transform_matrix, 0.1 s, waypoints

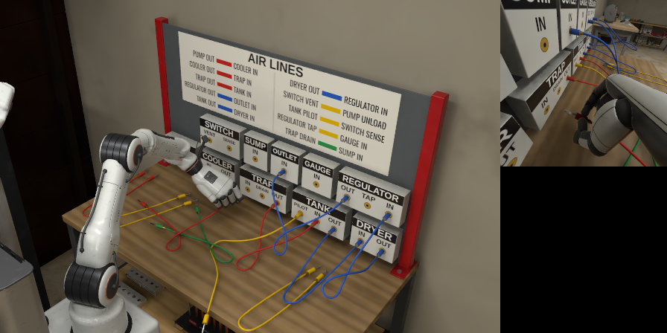R 744 93 72, 46 -3 -89, -5 -100 0, 0, tips 25 51 155, 26 78 156, 9 64 89, -14 62 79, -31 60 72. Base. Camera -510 -989 1251, 66 53 -53, 62 -78 0
matrix: 0.888 -0.054 0.456 0.744 -0.046 -0.999 -0.029 0.093 0.457 0.005 -0.889 0.072; gripper: 0.000; thumb: 0.025 0.051 0.155; index: 0.026 0.078 0.156; middle: 0.009 0.064 0.089; ring: -0.014 0.062 0.079; little: -0.031 0.060 0.072
base: 0.000 0.000 0.000

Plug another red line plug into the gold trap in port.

matrix: 0.874 -0.070 0.481 0.774 -0.063 -0.998 -0.032 0.093 0.482 -0.003 -0.876 0.060; gripper: 0.001; thumb: 0.027 0.065 0.148; index: 0.029 0.065 0.148; ring: -0.015 0.061 0.079; little: -0.031 0.060 0.071
